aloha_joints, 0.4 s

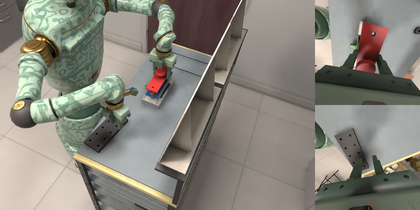R joints 106 60 -83 107 -128 124 -70, 484 -309 128, 0 0 -100, 97 -26 0, 30. L joints 103 13 -81 83 134 -125 23, 527 28 124, 0 0 -100, 100 0 0, 55. Torso joints 251. Base. Camera 845 -808 984, -23 59 -77, 91 41 4
[1.802, 0.226, -1.408, 1.441, 2.340, -2.174, 0.404, 0.50, 1.846, 1.053, -1.447, 1.871, -2.228, 2.157, -1.227, 0.28, 0.251, 0.000, 0.000, 0.000]

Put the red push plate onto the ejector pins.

[1.776, 0.229, -1.409, 1.451, 2.305, -2.157, 0.397, 0.45, 1.846, 1.053, -1.447, 1.871, -2.228, 2.157, -1.227, 0.28, 0.251, 0.000, 0.000, 0.000]
